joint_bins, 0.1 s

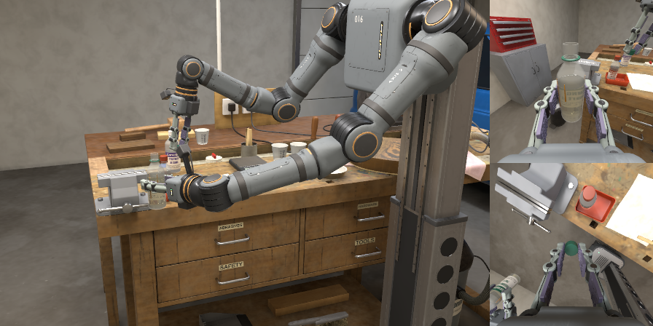R joints 22 22 96 20 -107 -117, 546 -335 209, 19 -4 -98, -86 -48 -14, 24. L joints 33 -9 43 81 -57 79, 658 -81 184, 42 -90 -14, -91 -42 0, 42. Torso joints 929. Camera 823 1019 571, -32 -90 -30, -94 34 0

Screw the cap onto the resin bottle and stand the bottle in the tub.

137 115 122 115 126 115 45 128 128 128 128 128 128 82 128
